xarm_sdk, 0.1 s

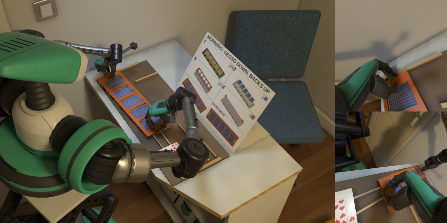R 456 -25 823, 0 0 -100, -38 93 0, 25, tips 12 27 124, 23 67 125, 5 68 125, -10 43 56, -22 42 51. L 539 342 824, 1 -1 -100, -15 -99 1, 26, tips 15 -28 124, 24 -69 125, 6 -69 125, -10 -43 56, -22 -42 51. Base. Camera -325 -750 2099, 51 44 -74, 66 -75 1
right.set_servo_cartesian([456.3, -25.3, 822.8, -179.8, 0.1, -157.7])
right.set_gripper_position(223)
right.move_thumb(11.6, 27.4, 124.2)
right.move_index(23.1, 66.9, 125.2)
right.move_middle(5.1, 68.2, 125.1)
right.move_ring(-9.9, 43.0, 56.1)
right.move_little(-22.1, 42.2, 50.9)
left.set_servo_cartesian([538.9, 341.5, 824.0, 179.5, -0.9, -8.3])
left.set_gripper_position(227)
left.move_thumb(15.2, -28.4, 123.8)
left.move_index(24.2, -68.9, 125.2)
left.move_middle(6.1, -69.2, 125.4)
left.move_ring(-10.2, -43.2, 56.1)
left.move_little(-22.0, -42.1, 50.7)
base.move(0.0, 0.0, 0.0)

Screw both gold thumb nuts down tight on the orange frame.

right.set_servo_cartesian([458.7, -23.4, 819.4, -179.8, -0.4, -135.2])
right.set_gripper_position(292)
right.move_thumb(12.9, 23.0, 124.2)
right.move_index(23.6, 71.3, 125.2)
right.move_middle(6.1, 71.6, 125.2)
right.move_ring(-9.9, 40.0, 60.1)
right.move_little(-22.1, 41.2, 53.9)
left.set_servo_cartesian([539.7, 342.3, 820.6, 179.7, -0.2, 19.7])
left.set_gripper_position(254)
left.move_thumb(15.2, -27.0, 123.8)
left.move_index(24.2, -70.8, 125.2)
left.move_middle(6.1, -71.6, 125.4)
left.move_ring(-10.6, -42.7, 55.9)
left.move_little(-21.6, -42.1, 50.6)
